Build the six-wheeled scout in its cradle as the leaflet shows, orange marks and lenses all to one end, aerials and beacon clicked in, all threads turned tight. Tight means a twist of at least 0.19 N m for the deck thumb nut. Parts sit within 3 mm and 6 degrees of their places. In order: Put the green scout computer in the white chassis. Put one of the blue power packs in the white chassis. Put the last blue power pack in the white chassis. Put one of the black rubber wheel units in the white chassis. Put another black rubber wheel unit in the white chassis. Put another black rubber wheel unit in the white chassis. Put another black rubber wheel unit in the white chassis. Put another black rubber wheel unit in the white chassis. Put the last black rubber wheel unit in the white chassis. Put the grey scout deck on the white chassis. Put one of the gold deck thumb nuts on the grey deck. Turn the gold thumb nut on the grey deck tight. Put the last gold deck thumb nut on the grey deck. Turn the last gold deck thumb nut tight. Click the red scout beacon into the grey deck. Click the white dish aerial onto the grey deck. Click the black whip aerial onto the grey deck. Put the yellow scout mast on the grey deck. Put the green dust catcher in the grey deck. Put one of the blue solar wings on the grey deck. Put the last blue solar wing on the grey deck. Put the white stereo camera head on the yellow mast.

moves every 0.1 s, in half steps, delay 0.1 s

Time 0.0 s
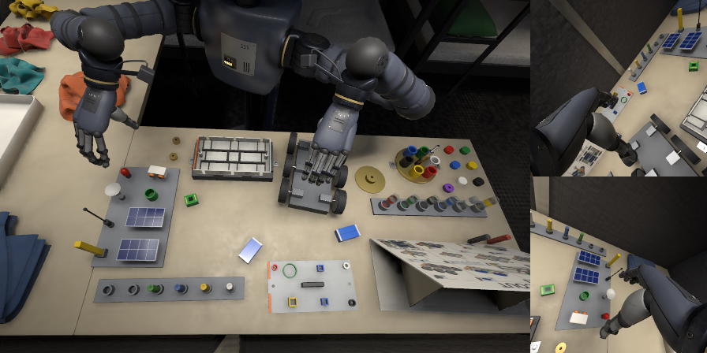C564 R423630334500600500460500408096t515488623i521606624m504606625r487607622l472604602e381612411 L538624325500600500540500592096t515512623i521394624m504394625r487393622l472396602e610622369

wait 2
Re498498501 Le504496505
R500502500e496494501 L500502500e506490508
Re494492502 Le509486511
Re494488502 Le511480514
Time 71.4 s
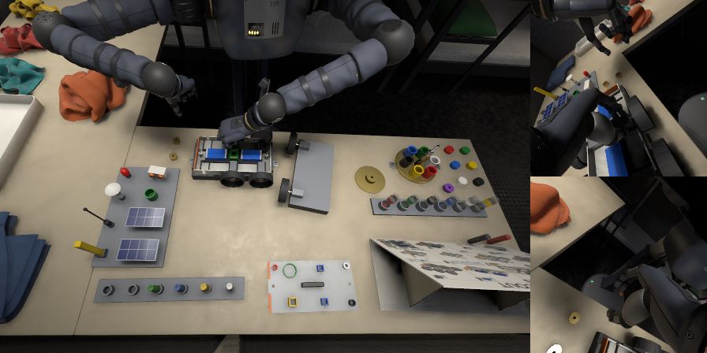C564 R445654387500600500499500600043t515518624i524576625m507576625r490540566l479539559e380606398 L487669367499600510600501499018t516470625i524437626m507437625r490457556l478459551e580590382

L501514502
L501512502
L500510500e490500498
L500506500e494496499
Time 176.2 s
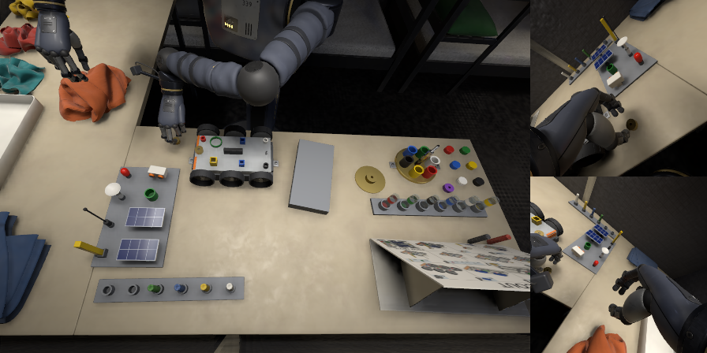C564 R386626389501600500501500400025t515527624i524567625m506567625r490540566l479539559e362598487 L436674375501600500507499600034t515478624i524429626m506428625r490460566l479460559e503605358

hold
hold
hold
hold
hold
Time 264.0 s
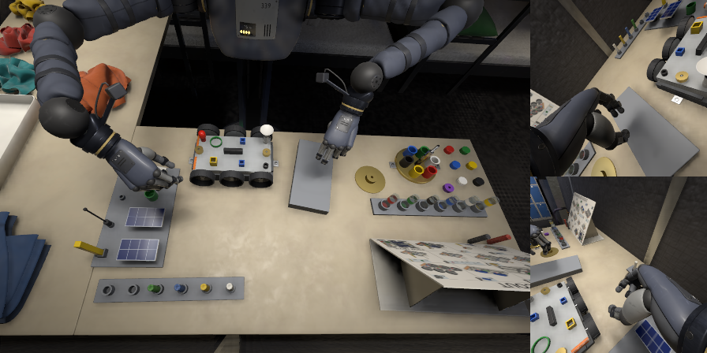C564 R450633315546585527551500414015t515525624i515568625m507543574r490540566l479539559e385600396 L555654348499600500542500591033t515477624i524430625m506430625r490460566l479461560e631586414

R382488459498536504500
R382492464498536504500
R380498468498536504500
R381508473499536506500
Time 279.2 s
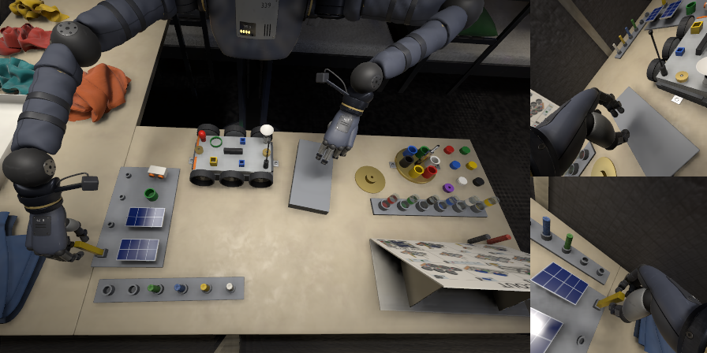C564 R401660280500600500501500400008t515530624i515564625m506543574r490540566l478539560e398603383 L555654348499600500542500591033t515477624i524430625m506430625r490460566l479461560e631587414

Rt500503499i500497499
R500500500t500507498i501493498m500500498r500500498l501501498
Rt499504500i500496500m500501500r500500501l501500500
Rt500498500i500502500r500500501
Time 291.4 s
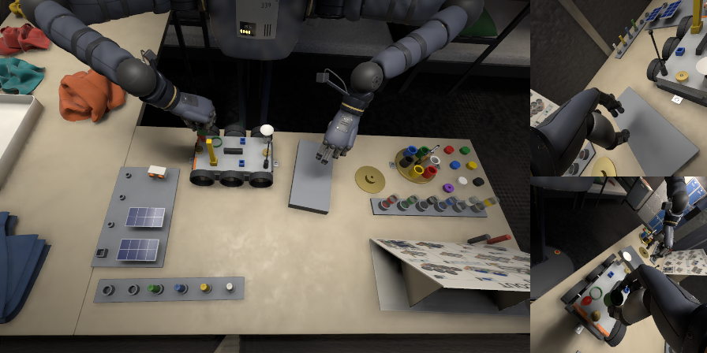C564 R469648363500600500596500527016t516525624i516566625m506545563r489543556l478542551e383596397 L555654348499600500542500591033t515477624i524430625m506430625r490460566l479461560e631587414

R515564516500490497500
R505546506
R501528502500500500500
R500512500
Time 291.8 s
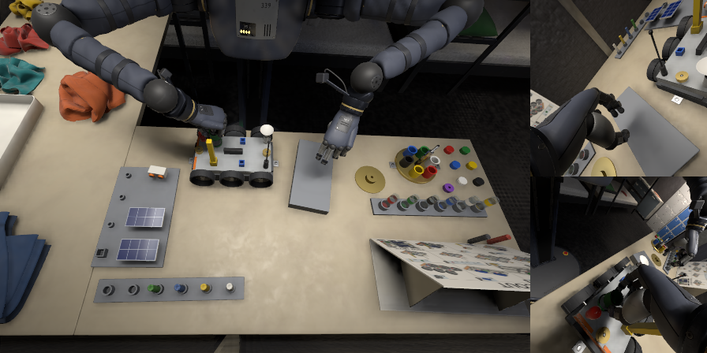C564 R473660366501600500594499534016t516525624i516566625m506545563r489543556l478542551e385601395 L555654348499600500542500591033t515477624i524430625m506430625r490460566l479461560e631587414

R500504500
hold
hold
hold
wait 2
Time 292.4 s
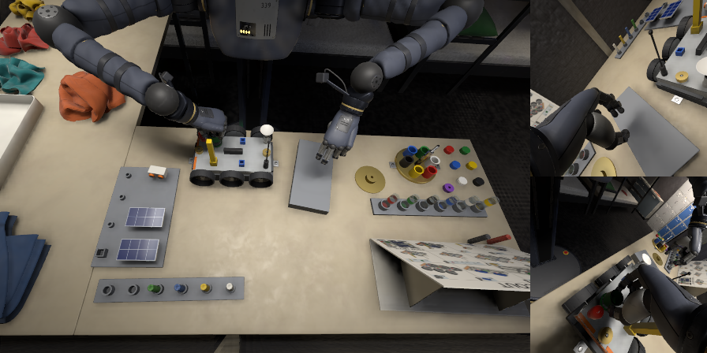C564 R473661366500600500594500533016t516525624i516566625m506545563r489543556l478542551e385601395 L555654348499600500542500591033t515477624i524430625m506430625r490460566l479461560e631587414

R502506499e503494497
R500510497
R500512497
R500514500
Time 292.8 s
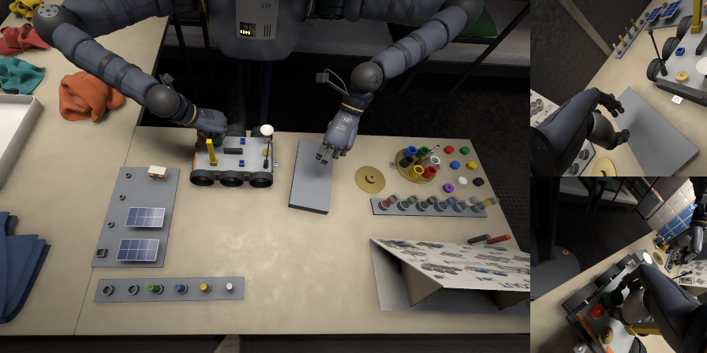C564 R473663365500600500594500533016t516525624i516566625m506545563r489543556l478542551e385601395 L555654348499600500542500591033t515477624i524430625m506430625r490460566l479461560e631587414

R500514500
R500512500
R500508500497500500500
hold
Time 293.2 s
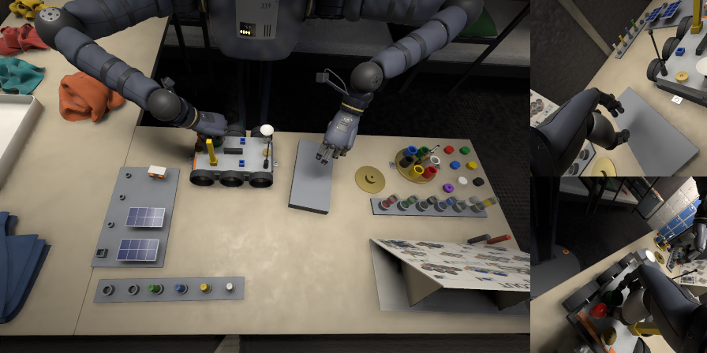C564 R473665365500600500594500533016t516525624i516566625m506545563r489543556l478542551e385602395 L555654348499600500542500591033t515477624i524430625m506430625r490460566l479461560e631587414

R498500501500500500500
hold
R500500500
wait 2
R500498500t500505499i500495499
Rt500501500i500499500
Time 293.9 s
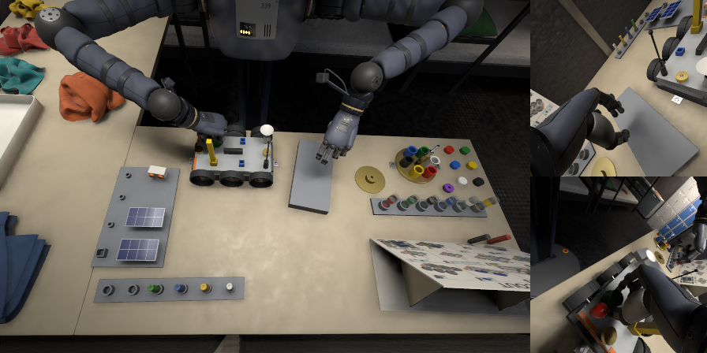C564 R473665365500600500594500533016t516525624i516566625m506545563r489543556l478542551e385602395 L555654348499600500542500591033t515477624i524430625m506430625r490460566l479461560e631587414

R500498500t500498500i500501500
R500496500t500497500i500503500
R500490500t500496500i500504500
R500484500t500496500i500506500m500499503r500499502l500499501
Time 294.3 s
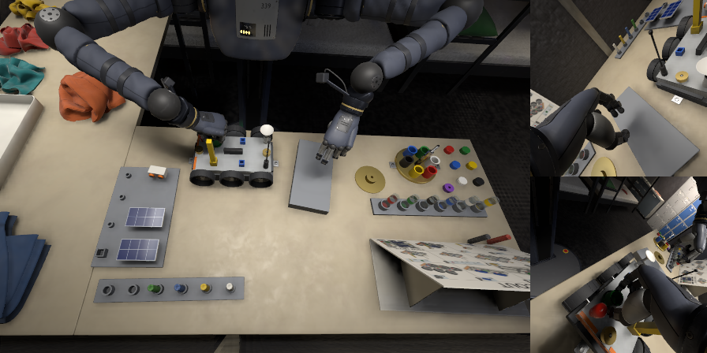C564 R473665365500600500594500533020t516522624i515569626m506545563r489543556l478542551e385602395 L555654348499600500542500591033t515477624i524430625m506430625r490460566l479461560e631587414

R501478502t500498500m500499507r501496504l501498505
R501474502m500498507r500499505l500499503
R498464501m500500506r500499503l501498506
R500458500t499500500m500500505r500501504
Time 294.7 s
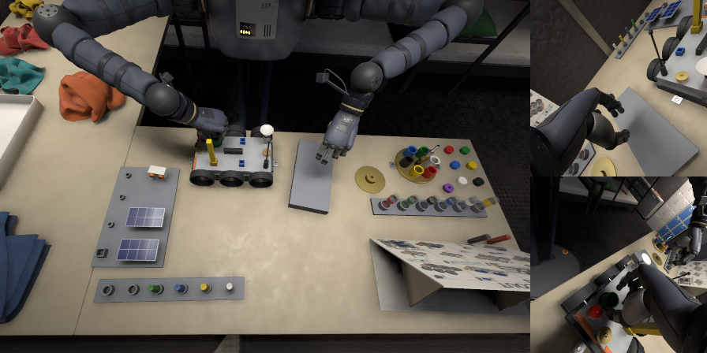C564 R473660366500600500594500533024t516519624i515574626m506543569r490541560l478540554e385600396 L555654348499600500542500591033t515477624i524430625m506430625r490460566l479461560e631587414

R500466500
R500478500r500501503l500500502e498486501
Rm500500501r500500502e500490500
hold
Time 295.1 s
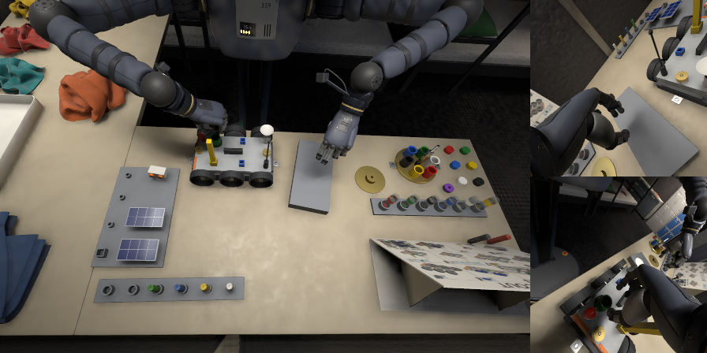C564 R473653365500600499594500533025t515519624i515574626m506543573r490542564l478539559e384597396 L555653348499600500542500591033t515477624i524430625m506430625r490460566l479461560e631586414

Rr500499501l501500501
R500498500r500499501
hold
hold
Ri500502500m500500501r500500501
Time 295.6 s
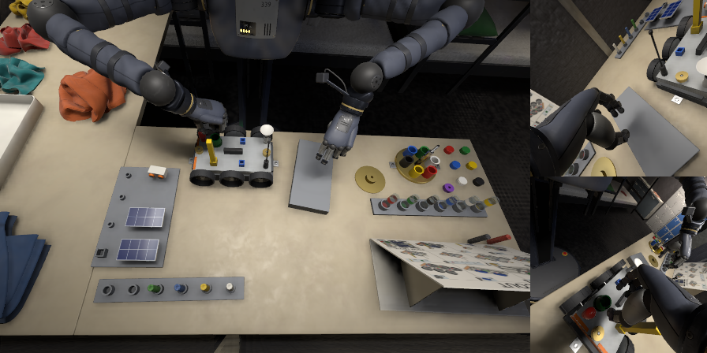C564 R473653366500600500594500533025t515519624i515574626m506543574r490540566l479539560e385597396 L555654348499600500542500591033t515477624i524430625m506430625r490460566l479461560e631586414

Rt500493501i501509501m499501512
Rt500482501i504518501m498513534
Rt500473499i505526499m499544547
Rt500476498i506521498m500558537
Ri505513498m502544518
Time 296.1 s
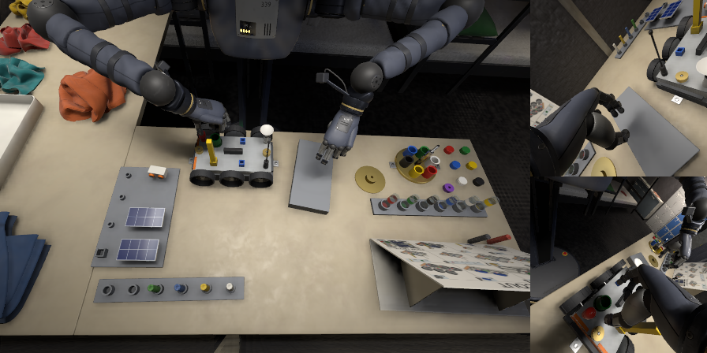C564 R473653366500600500594500533070t515498625i519598626m504568618r490540566l479539560e385597396 L555654348499600500542500591033t515477624i524430625m506430625r490460566l479461560e631586414

Rm502526502
hold
hold
R505482483500506500500t500507501i500492500m500491499
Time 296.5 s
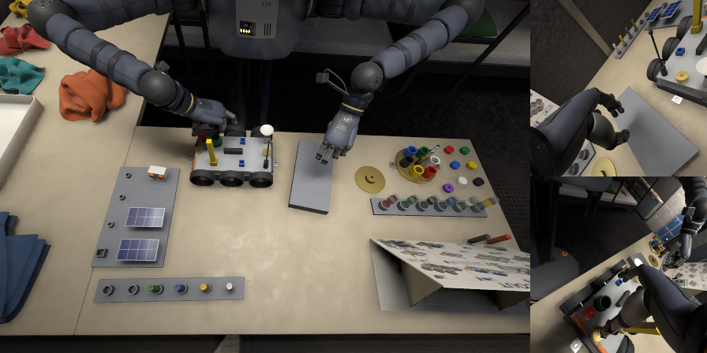C564 R473653366500600500594500533096t515488623i523604625m506605625r490540566l479539560e384597396 L555654348499600500542500591033t515477624i524430625m506430625r490460566l479461560e631586414

R510466464500516500500t500515501i500489500m500488500
R514464435500530500500t500515501i500489500m500488500
R513472408500542500500t500502500i500501500m500499500e524480478
R507482397500550500500t500506500i500497500m500495500r500500499l500500499e525476480
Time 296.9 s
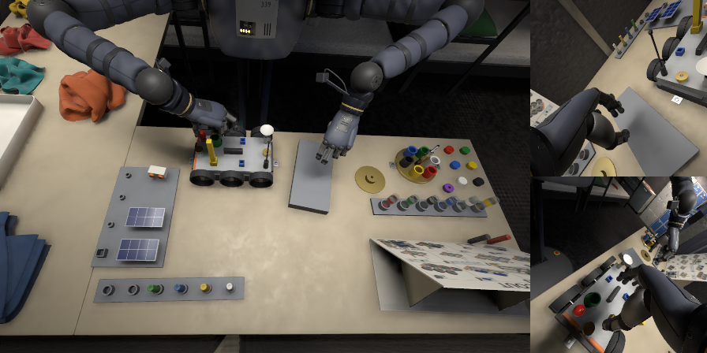C564 R475647355500600500598500517075t515503625i523592625m506593625r490540566l479539560e388594392 L555654348499600500542500591033t515477624i524430625m506430625r490460566l479461560e631587414

R501492399500552500500t500501500i500499500m500499500r500499500
R494498403500552500500t500507500i500497500m500497500r500500499
R485502404497554500500t500501500i500498500m500497500r500500501
R477506408497554500500t500502500i500499500m500498500r500501500e516488487
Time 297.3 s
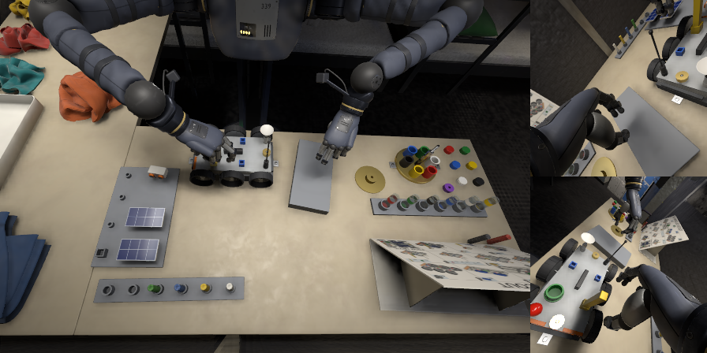C564 R475645333500600501598500478071t515506625i523592626m506591625r490540566l479539559e393591388 L555654348499600500542500591033t515477624i524430625m506430625r490460566l479461560e631587414

R471508413498552501500t500506500i500496500m500496500r500500499l500500499e517482489
R465512415498552501500t500501500i501500500m500499500r499500500l500500501
R458514419498554501500t500505500i500497500m500497500r500500499l500500499
R451516424497554500500t500496500i500499500m500501500r500500501l500500501
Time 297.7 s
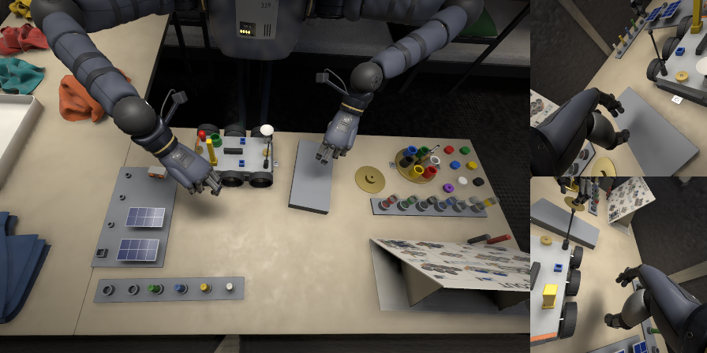C564 R468647314500600500581500442065t515509625i524589626m506588625r490540566l479539559e397589386 L555654348499600500542500591033t515477624i524430625m506430625r490460566l479461560e631587414

R446518426497552500500i500499500m500501500
R438522429500552500500m500501500e517494489
R433526433500552500500e518494488
R426528436498552501500e518496488
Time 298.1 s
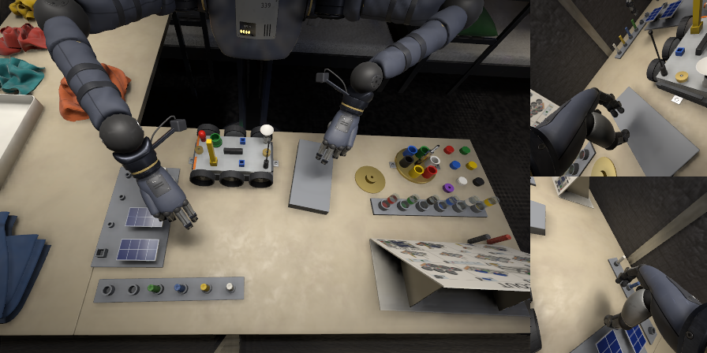C564 R455651298501600500552500415068t515506625i524588625m506589625r490540566l478539560e400588383 L555654348499600500542500591033t515477624i524430625m506430625r490460566l479461560e631587414

R421532440498552501500
R416538447498550501500
R417544457498546501500
R428544468498536501500
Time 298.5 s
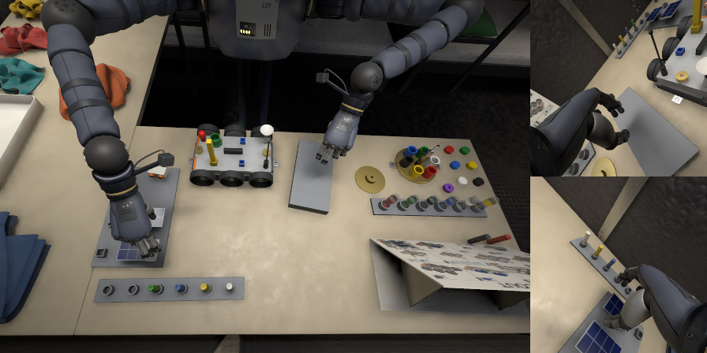C564 R438658285500600500517500401068t515505625i524588626m506589625r490540566l478539560e404591381 L555654348499600500542500591033t515477624i524430625m506430625r490460566l479461560e631587414

R447540479500526500500
R468532489500516500500
R486524496
R494512499
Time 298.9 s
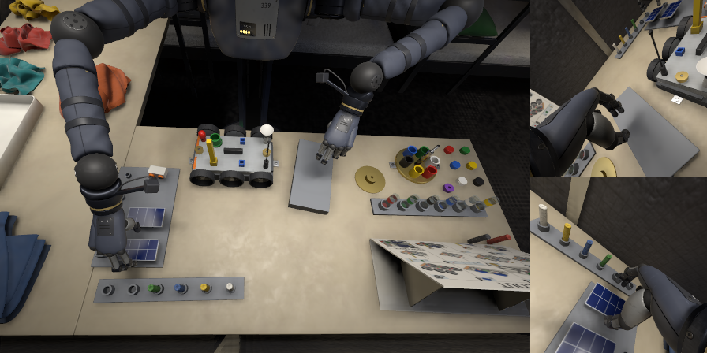C564 R429666281501600500500500400068t515505625i524588626m506589625r490540566l478539560e405595379 L555654348499600500542500591033t515477624i524430625m506430625r490460566l479461560e631587414

hold
hold
R500500500
hold
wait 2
